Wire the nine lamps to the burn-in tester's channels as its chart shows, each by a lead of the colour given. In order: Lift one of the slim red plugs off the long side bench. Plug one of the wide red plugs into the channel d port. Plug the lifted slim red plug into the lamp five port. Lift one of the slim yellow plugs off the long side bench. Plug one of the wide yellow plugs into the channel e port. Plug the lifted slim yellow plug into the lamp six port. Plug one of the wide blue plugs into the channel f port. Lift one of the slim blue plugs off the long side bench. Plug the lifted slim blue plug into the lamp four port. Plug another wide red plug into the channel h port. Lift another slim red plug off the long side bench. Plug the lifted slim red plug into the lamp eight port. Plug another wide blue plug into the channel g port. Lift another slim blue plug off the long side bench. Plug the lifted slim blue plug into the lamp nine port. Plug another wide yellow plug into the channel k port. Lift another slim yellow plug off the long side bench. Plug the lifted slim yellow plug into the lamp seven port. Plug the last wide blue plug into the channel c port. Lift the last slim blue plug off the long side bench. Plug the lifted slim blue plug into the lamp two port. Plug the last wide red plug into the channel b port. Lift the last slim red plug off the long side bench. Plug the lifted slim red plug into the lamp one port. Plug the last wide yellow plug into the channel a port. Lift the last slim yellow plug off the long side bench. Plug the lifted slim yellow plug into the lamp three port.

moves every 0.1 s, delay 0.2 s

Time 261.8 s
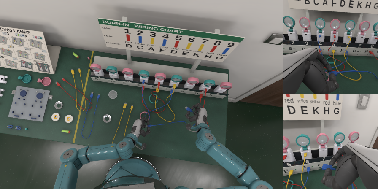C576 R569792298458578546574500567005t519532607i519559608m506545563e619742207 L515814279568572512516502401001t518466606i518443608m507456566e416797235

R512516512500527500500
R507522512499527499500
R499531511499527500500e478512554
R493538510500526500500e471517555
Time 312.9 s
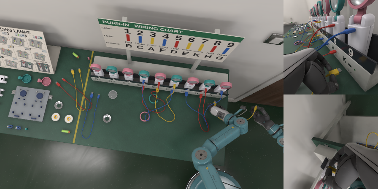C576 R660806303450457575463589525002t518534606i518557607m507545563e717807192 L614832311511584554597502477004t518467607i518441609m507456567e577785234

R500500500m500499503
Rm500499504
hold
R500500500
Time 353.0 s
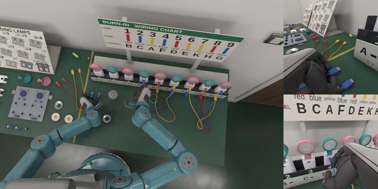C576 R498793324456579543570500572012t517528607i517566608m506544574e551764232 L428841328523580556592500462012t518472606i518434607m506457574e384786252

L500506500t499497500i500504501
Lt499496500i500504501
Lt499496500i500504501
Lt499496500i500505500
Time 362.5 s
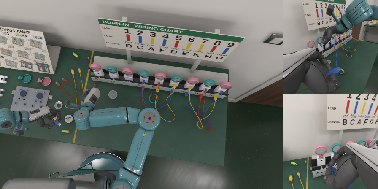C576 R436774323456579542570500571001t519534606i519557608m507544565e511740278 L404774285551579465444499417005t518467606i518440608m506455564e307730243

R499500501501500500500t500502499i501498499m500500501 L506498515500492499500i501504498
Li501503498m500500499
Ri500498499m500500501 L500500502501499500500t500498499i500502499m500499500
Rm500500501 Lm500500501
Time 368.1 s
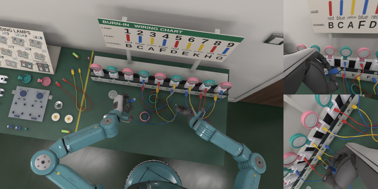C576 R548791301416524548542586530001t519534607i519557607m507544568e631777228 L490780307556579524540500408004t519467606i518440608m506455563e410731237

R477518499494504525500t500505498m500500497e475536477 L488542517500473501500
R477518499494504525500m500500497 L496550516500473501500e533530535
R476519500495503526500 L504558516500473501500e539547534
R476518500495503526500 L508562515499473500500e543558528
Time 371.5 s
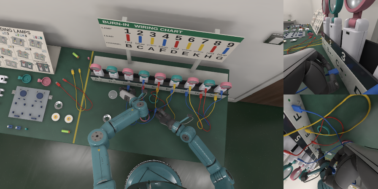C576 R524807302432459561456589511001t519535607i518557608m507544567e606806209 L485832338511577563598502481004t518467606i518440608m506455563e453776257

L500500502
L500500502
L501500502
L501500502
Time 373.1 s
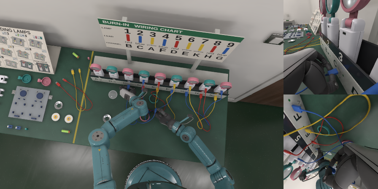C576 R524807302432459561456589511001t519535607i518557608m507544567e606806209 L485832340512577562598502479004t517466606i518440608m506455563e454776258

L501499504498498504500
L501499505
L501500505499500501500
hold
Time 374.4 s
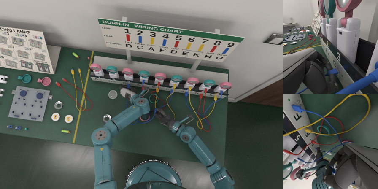C576 R523806302432459561456589511001t519535607i518557608m507544567e606806209 L485832341507580560598505482004t516466606i518440608m506455563e458776259

hold
hold
hold
Lt505480489
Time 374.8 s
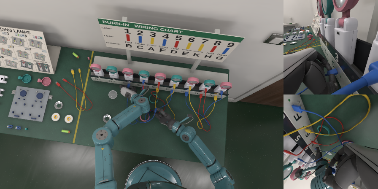C576 R524807302432459561456589511001t519535607i518557608m507544567e606806209 L486832342507580560598505482004t517466606i518440608m506455563e458776259

hold
L500500502
L499500501t504484492i503516491
Lt501494497i501506497
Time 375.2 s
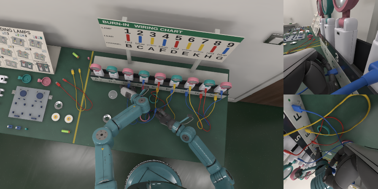C576 R524807302432459561456589511001t519535607i518557608m507544567e606806209 L486832342507580560598505482004t517466606i518440608m506455563e458776259

Lt499500500i499500500
Lt499501500i499498500
Lt500502500i500498500
Lt500503500i500498499
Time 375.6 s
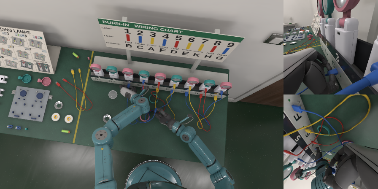C576 R524807302432459561456589511001t519535607i518557608m507544567e606806209 L486832342508580560598505481005t517467606i518439608m506455563e458776259

Lt500506500i499494500m500500501
Lt500509502i499493500m500501505
Lt500506500m500500506
Lt500502500m500500506
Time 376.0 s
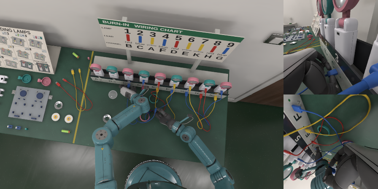C576 R524807302432459561456589511001t519535607i518557608m507544567e606806209 L485832342508580560598505481014t517474607i517433608m506455564e458776259

Lm500500506
Lt500499500m500501505
hold
hold
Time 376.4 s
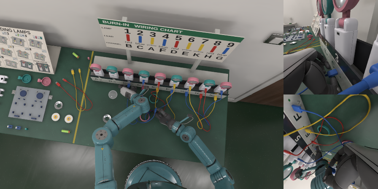C576 R524807302432459561456589511001t519535607i518557608m507544567e606806209 L485832342508580560598505481017t517476607i517431608m506456573e458776259

R505500499500501497500 L500499498
R511500498500504494500 L499495496m500500501
R519500497500507490500 L499488490500500499500
R525500496500509487500e494511479 L500481482500500498500t500497500i500503500
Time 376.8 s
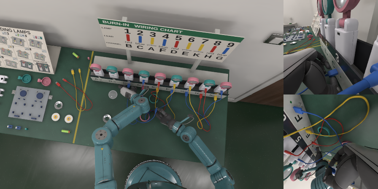C576 R526807301432462563460591512001t519535607i518557608m507544567e607807208 L485831341508580560598505481017t517475607i517431608m506456574e457776259

R523500497500508489500e493510481 L503478469498501493500t501495500i501505500e470492495
R516500498500506492500 L507479458497501488500t500498500i500501500e465493491
R508500499t500503498 L511482450496501482500t500498499i500502499m500500499e463497485
L516486445495502478500t500501500i500502500m499500500e465501481
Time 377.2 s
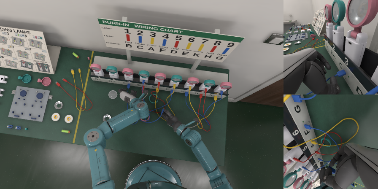C576 R535807300434473570477596516001t519535607i518557608m507544567e605810201 L487822329516579559598495480012t517472607i518434608m506456574e445773257

L519487447494503475500i500501500m500501500e469504479
Rt500502499m500500501 L521488453493503474500t500499499i500503499m500500499e476512477
L524488461493502473500t500500499i500501500m501500500e484521474
L525488467493502473500t500498499i500503499m500500499e491526473
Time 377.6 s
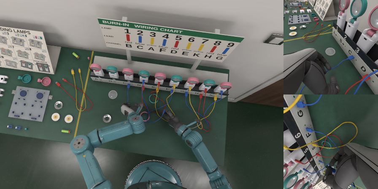C576 R536807300434473571478596516001t519535606i518558608m507543567e606810200 L495816307545573552589460479011t517472606i518436608m506457574e432775248

L526487470493503473500t501499501i500500501m500500501e494527472
L527488473494503473500t500499501i500501500e498527472
L528489482494502472500i500499501e504527474
L529489490494502473500i500499500e512529477
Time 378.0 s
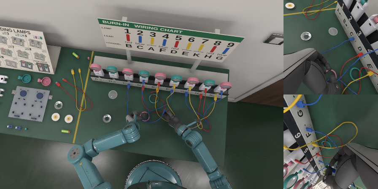C576 R535807300434473571478596516001t519535606i518557608m507543568e606810200 L507810293572554543566427482009t518471606i518437608m506457574e429786236

L530490499495503474500e521530481
L530493505495502477500e528529484
L528499508496501483500e531524489
L525504508498501489500e526516495
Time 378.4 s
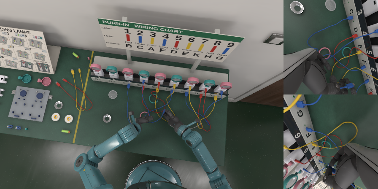C576 R535807300434473571478596516001t519535606i518557608m507543568e606810200 L521805291589527537533406488009t517470606i518436608m506457574e438799228

L518506506
L510505504
L504503502
hold
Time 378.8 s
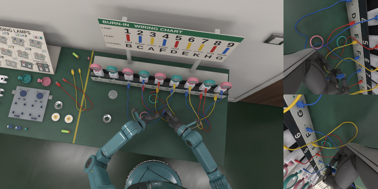C576 R535807300435473571478596516001t519535606i518557608m507543568e605810200 L529806294592519535524403490009t517470606i518436608m506457574e446803227

hold
L504500501
L508501503501501500500
L512502505502501501500
L513503505
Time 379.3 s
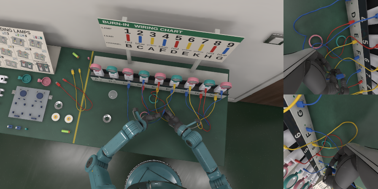C576 R535807300435473571478596516001t519535606i518557608m507543568e605810200 L530807294592519535524403489009t517470606i518436608m506457574e447803228

L513503505501500501500
L511502504
L508501503
L505501502
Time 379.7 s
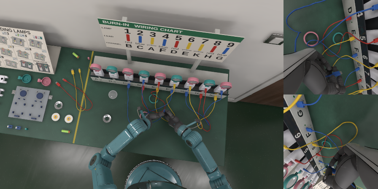C576 R535807300435473571478596516001t519535606i518557608m507543568e605810200 L536808296592519535525404487009t517470606i518436608m506457574e452804230

hold
hold
hold
hold
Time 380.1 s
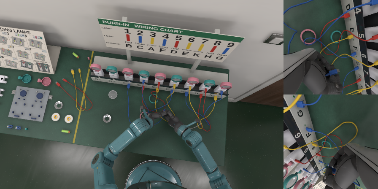C576 R535807300435473571478596516001t519535606i518557608m507543568e605810200 L538808297592519535525404487009t517470606i518436608m506457574e453804231

hold
hold
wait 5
L502501499
L503501499t500497500i500503500
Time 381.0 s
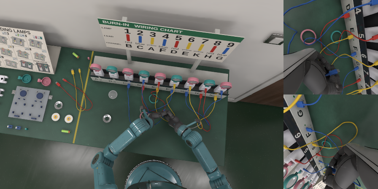C576 R535807300435473571478596516001t519535606i518557608m507543568e605810200 L538808297592519535525404487009t517470606i518436608m506457574e453804231

L502501499t500495500i500505500
hold
Li500505500
Lt500498500i500505500
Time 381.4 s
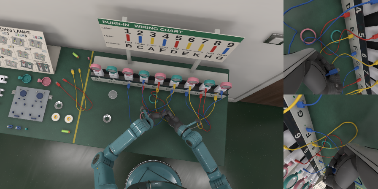C576 R536807300435473571478596516001t519535606i518557608m507543568e606810200 L538808297592519535525404487006t517468606i518438608m506457574e454804231

Lt500503500i500503500
Lt501499498i501503498m500500499
Lt501495497i501506496m500500497
Lt501492496i502508495
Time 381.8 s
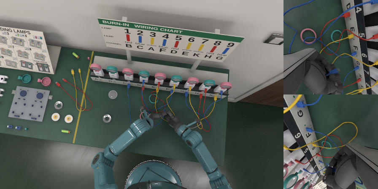C576 R536807300435473571478596516001t519535606i518557608m507543568e606810200 L538808297592519535525404487002t517467607i518442609m506457574e454804231

Lt501492497m500500497
Li502508496m500500497
Lt501492497i501508496m500500497
Lm500500497
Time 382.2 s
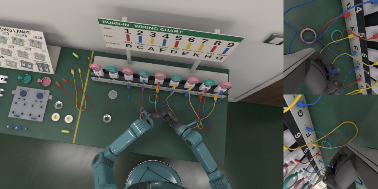C576 R535807300435473571478596516001t519535607i518557608m507543568e606810200 L538809297592519535525404487001t518466605i519443607m506457571e454804231

Lm500500497
Rt500501500i500499500
Rt500499500i500501500 Lm500500497
Ri500502500
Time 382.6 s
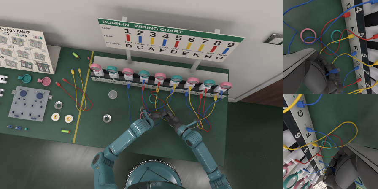C576 R535807300434473571478596516001t519534607i518557608m507543568e606810200 L538808297592519535525404487000t518465606i519443608m507456567e454804231

Rt500497500i500503500
Rt500497500i500503500 Lm500499498
Rt500494501i499507500m500500501
Rt499495501m500500503
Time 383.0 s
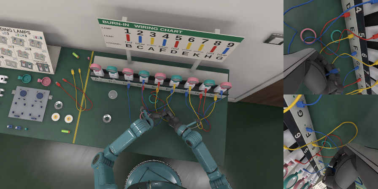C576 R535807300434473571478596516005t519532607i519560608m507544568e606810200 L538808297592519535525404487000t518465606i519443608m507456564e454804231

Rt499496500m500500505
hold
Rm500500503
hold
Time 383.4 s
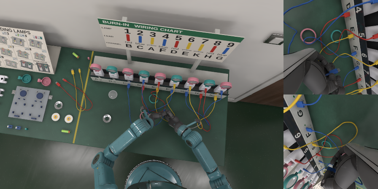C576 R535807300435473571478596516013t518527607i518566608m507543572e605810200 L538808297592519535525404487001t518465606i519443608m507455563e454804231

hold
R502501498 L497493503500500501500
R505502495 L493485508500500504500
R509504489501500498500t500501500e505503486 L487472517501500507500
R512505484502499496500e509503483 L483460523501499510500
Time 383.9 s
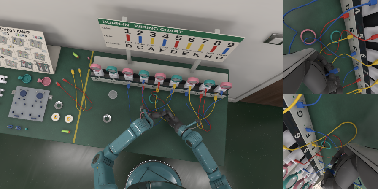C576 R536808299435473571478596516013t518527607i518566608m507543574e606811199 L537805298591521535527405487001t518465606i519443608m507455563e454803233

R508504483504496492500e513501488 L479452527501499512500
R501503485506493486500 L477449529501499513500
R493501488508492481500 L476448531501499514500
R487498491510491478500 L475449530502499515500
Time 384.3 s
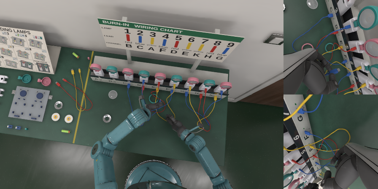C576 R539810292428478566489597520012t518528607i518566608m507543574e611811195 L528787309586535537543411486001t518465606i519443608m507455563e455790249

R484497492510490477500 L471457528502499517500
R484497492510489477500 L465467527502498519500e494455521
R484496492510490477500 L459479525502498522500e488460514
R484496492510490477500 L454488523503497525500e481462508
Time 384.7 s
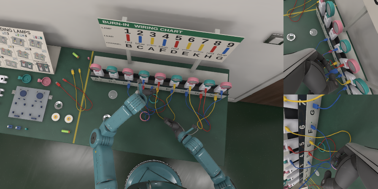C576 R533810288416494554514594533012t518528607i518566608m507543574e611810198 L517771320576552539561422484001t518465606i519443608m507455563e456775260

R483496491510490477500 L451494522503497526500e478463504
R483496492510490477500 L450497521503497526500e479468501
R482496492509490477500 L453506517503498524500e483482498
R482496491509490477500 L457518511503498522500e484497494
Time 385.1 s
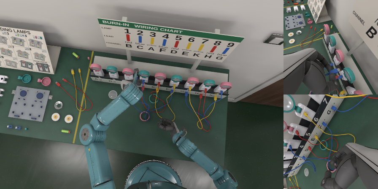C576 R526809284411517542538578550012t518528607i518566608m507543574e610807206 L496767331551574544585450484001t518465606i519444608m507455563e449758264

R482496491510490477500 L462533503502498519500
R482497491510490477500e488488524 L466545496502498517500
R482497491510490477500 L469551493502499516500
R482497491510489477500 L470553493502499515500
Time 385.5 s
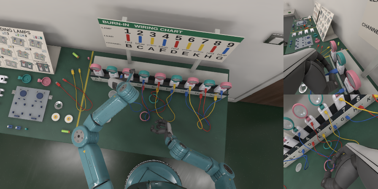C576 R518808280417545532553550568012t518528607i518566608m507543574e605802218 L476780334523585548597482486001t518465606i519444608m507455563e440757260

R481497491509489477500 L473549495501499513500e488516487
R481497491509490477500 L477543499501499511500e494512492
R482497491509491478500 L486532506501499508500
R484498492509492480500 L494522512501499505500
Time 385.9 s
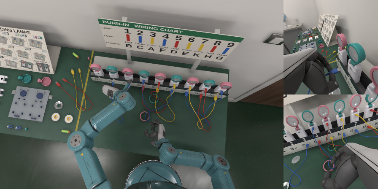C576 R510808276432567528554521582012t518528607i518566608m507543574e596796227 L463800332505586550599502487001t518465606i519444608m507455563e434765255

R488498494506493486500e485485514 L499511512
R493499496503496491500e492486512 L501505508
R497499498502498496500e497492506 L501501504
hold
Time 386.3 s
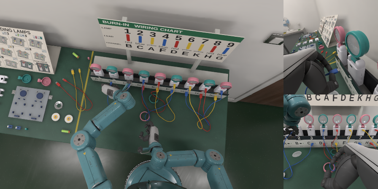C576 R506807273446578530549501587012t518528607i518566608m507543574e590790233 L462807337501586551599506488001t518465606i519444608m507455563e437767256

R500500500 L500500500
hold
L500500501t501490495i502510494
L501500503499500499500t501484491i503516490m500500501
L502500506t502481489i504518488
